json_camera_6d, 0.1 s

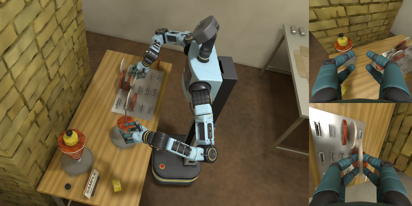R -122 -189 1717, -49 47 74, -87 -32 -37, 3, tips 19 -9 131, 19 10 131, -19 11 131, -19 -9 131. L -143 137 1264, -77 -14 62, 56 -62 56, 26, tips 19 21 131, 19 -21 131, -19 -21 131, -19 21 131. Base. Camera 1531, 10 -61 -78
{"right": {"position": [-0.122, -0.189, 1.717], "rotation": [-0.063, 0.823, -0.565, -0.869, -0.324, -0.374], "gripper": 0.003, "thumb": [0.019, -0.009, 0.131], "index": [0.019, 0.010, 0.131], "middle": [-0.019, 0.011, 0.131], "ring": [-0.019, -0.009, 0.131]}, "left": {"position": [-0.143, 0.137, 1.264], "rotation": [-0.307, -0.776, -0.551, 0.558, -0.616, 0.557], "gripper": 0.026, "thumb": [0.019, 0.021, 0.131], "index": [0.019, -0.021, 0.131], "middle": [-0.019, -0.021, 0.131], "ring": [-0.019, 0.021, 0.131]}, "base": [0.000, 0.000, 0.000]}

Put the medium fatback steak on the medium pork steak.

{"right": {"position": [-0.121, -0.175, 1.651], "rotation": [0.009, 0.798, -0.602, -0.761, -0.386, -0.522], "gripper": 0.000, "thumb": [0.019, 0.002, 0.125], "index": [0.019, -0.009, 0.121], "middle": [-0.019, -0.009, 0.121], "ring": [-0.019, 0.009, 0.122]}, "left": {"position": [-0.143, 0.138, 1.264], "rotation": [-0.307, -0.776, -0.551, 0.558, -0.616, 0.557], "gripper": 0.026, "thumb": [0.019, 0.021, 0.131], "index": [0.019, -0.021, 0.131], "middle": [-0.019, -0.021, 0.131], "ring": [-0.019, 0.021, 0.131]}, "base": [0.000, 0.000, 0.000]}
